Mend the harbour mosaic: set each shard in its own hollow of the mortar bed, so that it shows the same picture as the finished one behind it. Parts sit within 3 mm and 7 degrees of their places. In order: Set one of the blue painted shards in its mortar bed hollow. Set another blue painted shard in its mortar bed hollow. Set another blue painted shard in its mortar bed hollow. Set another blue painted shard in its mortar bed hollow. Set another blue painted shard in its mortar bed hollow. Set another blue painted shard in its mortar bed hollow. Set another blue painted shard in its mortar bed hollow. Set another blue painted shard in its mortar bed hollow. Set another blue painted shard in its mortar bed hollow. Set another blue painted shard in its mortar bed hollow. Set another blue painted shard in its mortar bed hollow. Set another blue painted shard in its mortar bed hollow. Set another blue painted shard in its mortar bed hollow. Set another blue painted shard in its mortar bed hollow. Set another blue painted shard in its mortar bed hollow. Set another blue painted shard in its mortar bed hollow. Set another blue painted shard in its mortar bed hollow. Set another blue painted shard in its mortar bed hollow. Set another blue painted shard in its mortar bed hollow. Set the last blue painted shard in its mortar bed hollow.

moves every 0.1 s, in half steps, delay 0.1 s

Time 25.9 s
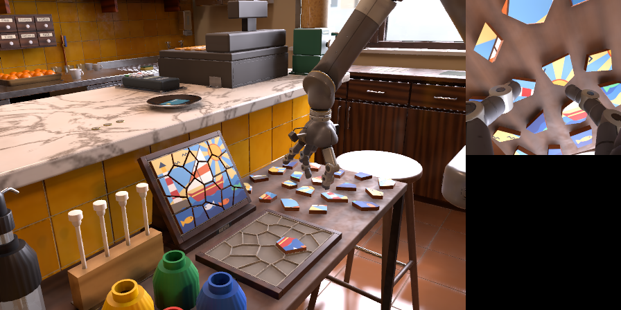C519 R560612529499600500460500592063t500456676i530625657m500542678r470622659e608467487

R537514591500498498500
R529514566
R520512548
R510508525
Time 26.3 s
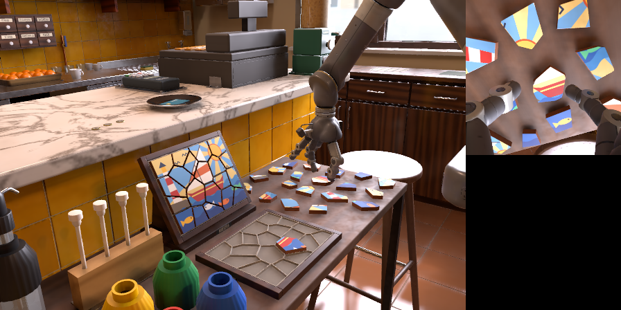C519 R567615543500600499459501591063t500456676i530625657m500542678r470622659e609470495

R503504510
hold
R500502500500498500500
hold
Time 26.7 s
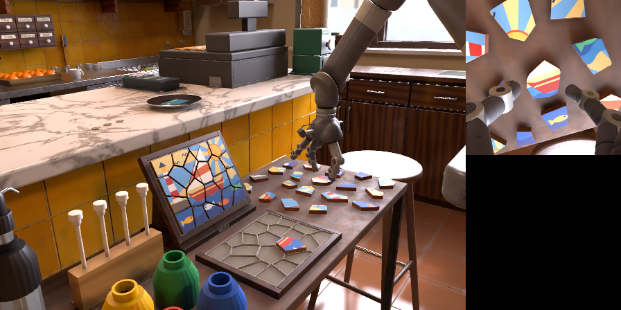C519 R568616546500600500458500591063t500456676i530625657m500542678r470622659e609471497

hold
R500504498
R500508498
R498514498
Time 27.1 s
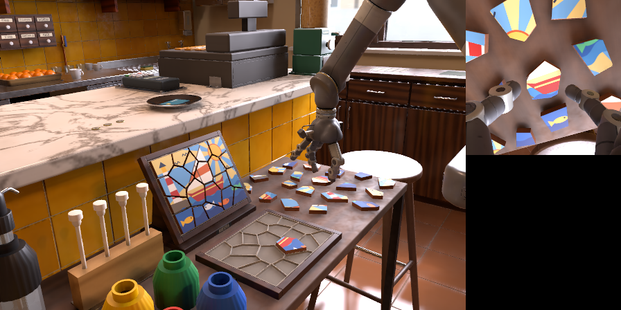C519 R568616546500600500458500591063t500456676i530625657m500542678r470622659e609471497

R498516498
R500516498
R500516500t500504500m500496500r500502498
R500514500t500503499i500498501
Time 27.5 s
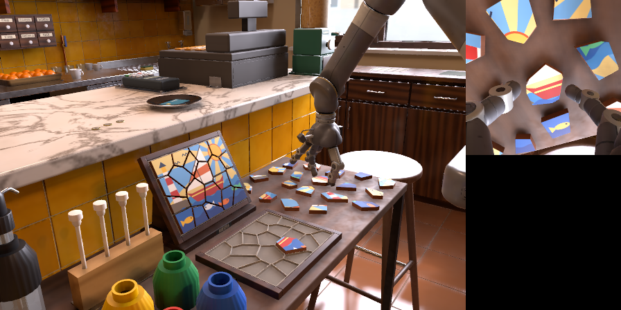C519 R567620545500600500458500591062t500456676i530625657m500542678r470622659e607473499

R500508500t500503500i500499500m500497500
Rt500503500i500499500m500496500
Rt500505499i500497503m500492499r500500499
R500502500500500500500t500507499i500495504m500489498r500495504
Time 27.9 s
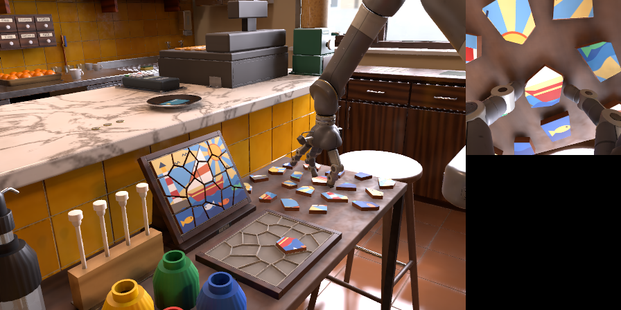C519 R567621545500600500458500591056t500459676i530623657m500539678r470621660e606474499

R500502500t500507499i500492506m500490498r500493506
R500502500t500507499i500492506m500492499r500494505
Rt500508499i500492506r500495503
Ri500492505m500492499r500496503
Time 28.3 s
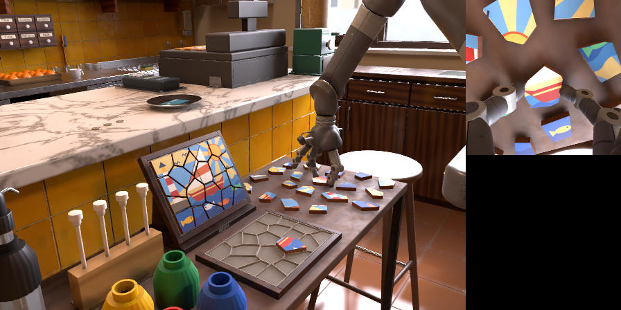C519 R567621545500600500458500591049t500461675i530615664m500534677r470612667e606474499

Ri500492505r500497502
Ri500492505
hold
R500496500i500494504m500491498
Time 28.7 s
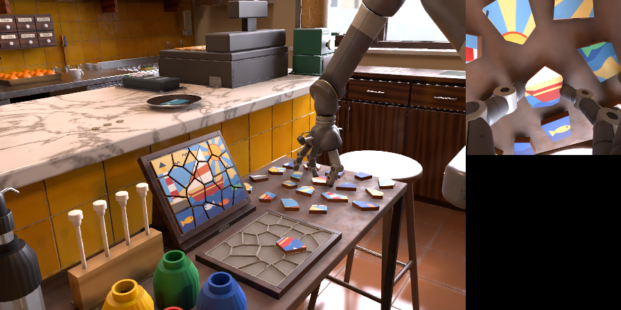C519 R567621545500600500458500591048t500462675i530606670m500534678r470610669e606474499

R500484500i500493504r500497502
R500472500i500492504r500497502
R500466498i500493504
R495466490500504500500
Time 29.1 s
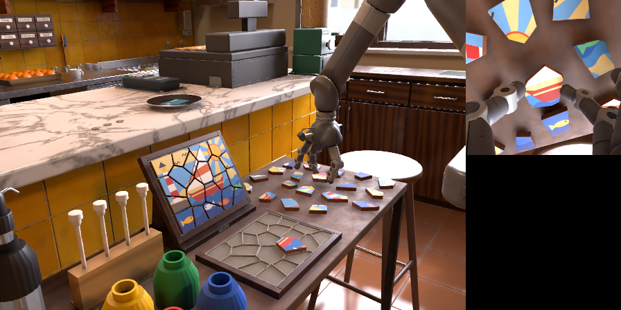C519 R567617545500600500458500591048t500463676i530598674m500534678r470607671e608472498

R488468473500512500500
R477474454502520500500
R467484433502526500500
R456492412504534500500
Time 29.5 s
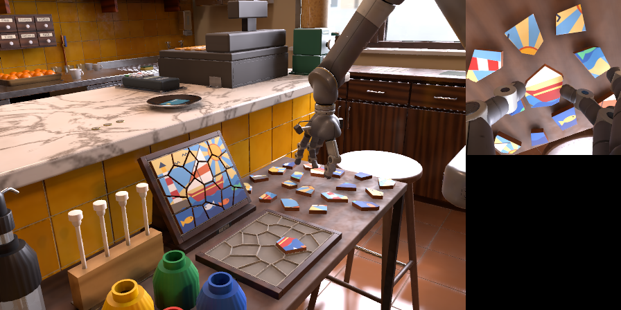C519 R564611538499600501469499595048t500463676i530595676m500534678r470607671e609468491

R446496396504544500500
R442498385504548500500
R443500383504548500500
R442500385504548500500
